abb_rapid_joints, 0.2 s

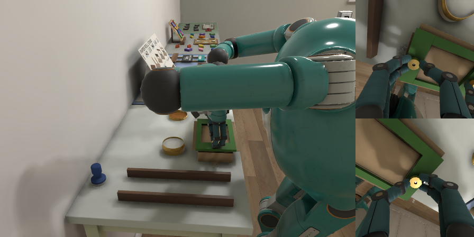R joints 74 48 -61 130 76 -98 132, 329 -99 70, 0 0 -100, 79 -62 1, 15, tips 0 -17 145, 12 16 146, -12 15 146. L joints 97 47 -85 132 82 -80 -133, 297 65 70, -1 0 -100, 50 -86 -1, 16, tips 0 17 145, 12 -15 146, -12 -18 146. Torso joints 455. Base. Camera 174 802 563, 28 -83 -48, -95 -31 -3
T_ROB_R: MoveAbsJ [74.4,48.4,-61.2,130.3,75.6,-98.4,131.9], vmax, fine, tool0;
T_ROB_R: g_MoveTo 15.1;
T_ROB_R: Set_thumb [0.0,-16.7,144.8];
T_ROB_R: Set_index [11.5,16.2,145.7];
T_ROB_R: Set_middle [-11.5,14.9,145.9];
T_ROB_L: MoveAbsJ [96.9,46.5,-84.7,132.2,81.8,-79.8,-133.0], vmax, fine, tool0;
T_ROB_L: g_MoveTo 15.6;
T_ROB_L: Set_thumb [0.0,16.5,145.3];
T_ROB_L: Set_index [11.5,-14.8,146.0];
T_ROB_L: Set_middle [-11.5,-17.7,146.3];
Set_torso [455.3];
Set_base [0.0,0.0,0.0];

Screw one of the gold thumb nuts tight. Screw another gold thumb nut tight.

T_ROB_R: MoveAbsJ [72.6,47.3,-59.2,130.1,74.9,-100.6,153.4], vmax, fine, tool0;
T_ROB_R: g_MoveTo 1.2;
T_ROB_R: Set_thumb [0.0,-12.7,142.8];
T_ROB_R: Set_index [11.5,13.2,144.7];
T_ROB_R: Set_middle [-11.5,11.9,144.9];
T_ROB_L: MoveAbsJ [97.9,46.3,-85.6,132.6,82.0,-79.2,-154.2], vmax, fine, tool0;
T_ROB_L: g_MoveTo 1.5;
T_ROB_L: Set_thumb [0.0,13.5,144.3];
T_ROB_L: Set_index [11.5,-12.8,145.0];
T_ROB_L: Set_middle [-11.5,-15.7,145.3];
Set_base [0.1,-0.1,0.0];
